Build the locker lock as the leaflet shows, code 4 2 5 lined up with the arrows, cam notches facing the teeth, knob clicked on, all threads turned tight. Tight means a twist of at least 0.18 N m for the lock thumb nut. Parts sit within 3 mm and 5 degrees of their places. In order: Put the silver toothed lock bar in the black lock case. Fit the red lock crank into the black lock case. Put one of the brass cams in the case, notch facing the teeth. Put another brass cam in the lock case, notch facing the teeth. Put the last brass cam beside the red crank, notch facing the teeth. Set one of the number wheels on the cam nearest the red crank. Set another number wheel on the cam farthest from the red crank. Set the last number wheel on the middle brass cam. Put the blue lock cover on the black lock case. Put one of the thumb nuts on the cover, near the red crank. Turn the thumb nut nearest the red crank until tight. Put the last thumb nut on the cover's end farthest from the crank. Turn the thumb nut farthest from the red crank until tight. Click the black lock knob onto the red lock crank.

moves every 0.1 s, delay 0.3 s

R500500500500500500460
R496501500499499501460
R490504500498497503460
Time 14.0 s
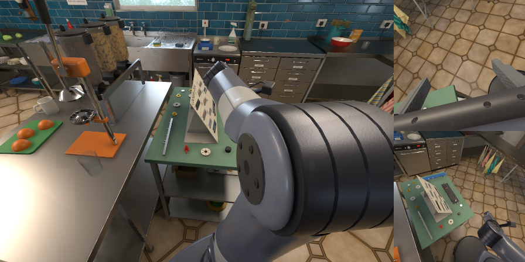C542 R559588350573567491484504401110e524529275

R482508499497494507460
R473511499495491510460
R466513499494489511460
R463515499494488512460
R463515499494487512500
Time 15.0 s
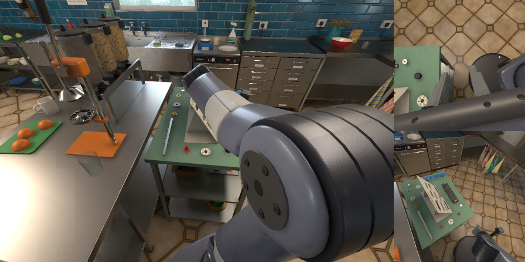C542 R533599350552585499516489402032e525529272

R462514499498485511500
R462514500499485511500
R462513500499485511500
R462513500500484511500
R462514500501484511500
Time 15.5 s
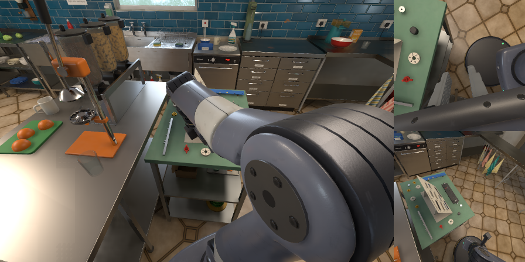C542 R511607349532594506546490412032e526529272

R463514499501484511500
R462513499502484510500
R462513500503484510500
R463513499503484510500
R462512500504484509500
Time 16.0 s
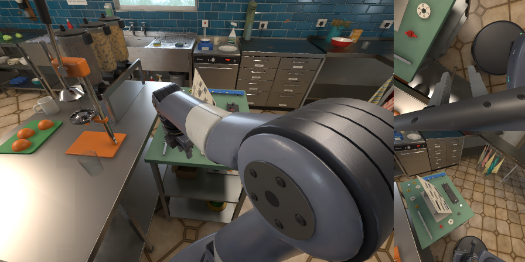C542 R490614349510599513571502430032e525529273

R463512500505485509500
R466512499505486508500
R473509499504489507500
R481506500503492505500
R491503500502496503500
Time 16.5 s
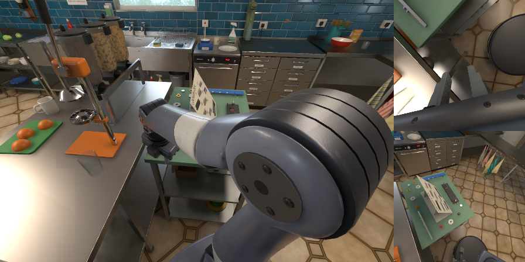C542 R469621348489597520587519454032e523529276

R497500500
hold
R501499500500500500500
R501500500
hold
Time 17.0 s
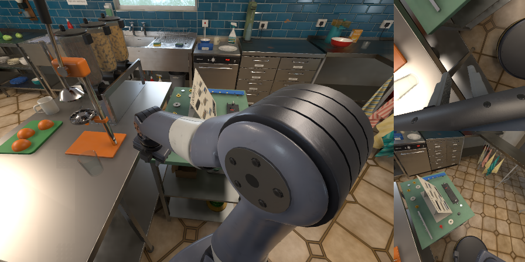C542 R462624348481596523589526464032e522529278

B501499499
B505496490
B513490476
B521483461
B528477448
B533472438
B536469432
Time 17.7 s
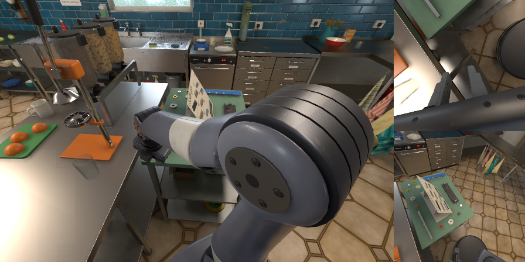C542 R462624348481595523589526464032e522529279

B536469432
B535470433
B531473441
B525479452
B518485464
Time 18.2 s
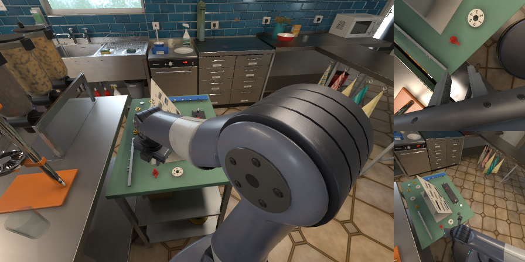C542 R462624348481596523589526464032e523529281

B510491480
hold
hold
hold
hold
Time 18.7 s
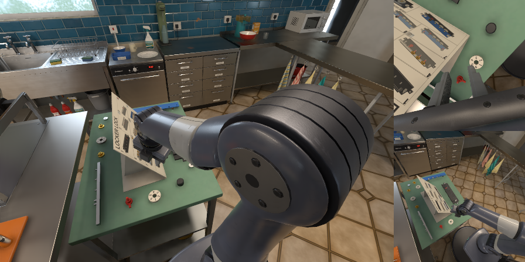C542 R462624348481596522589526464032e522529278

hold
R495501497500497500500
R487502493501494499500
R477504489502490499500
R470506485503486498500
